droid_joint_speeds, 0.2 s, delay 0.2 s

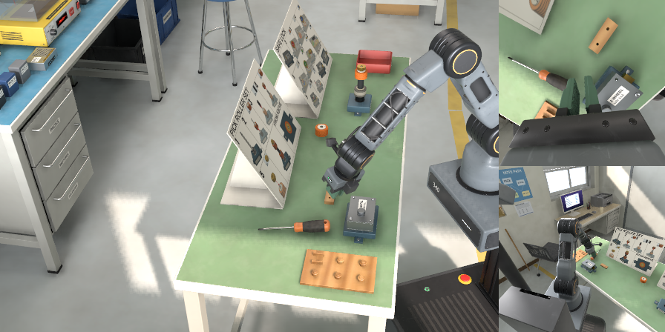R joints -2 24 115 -37 39 105, 495 -59 931, 14 -37 -92, -96 -27 -4, 13. Torso joints 500. Base. Camera 1055 1266 2142, -19 -77 -61, -96 28 -5

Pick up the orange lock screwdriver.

[0.00, 0.03, 0.01, -0.45, -0.09, -0.83, 0.82, 0.000, 0.000, 0.000, 0.00]
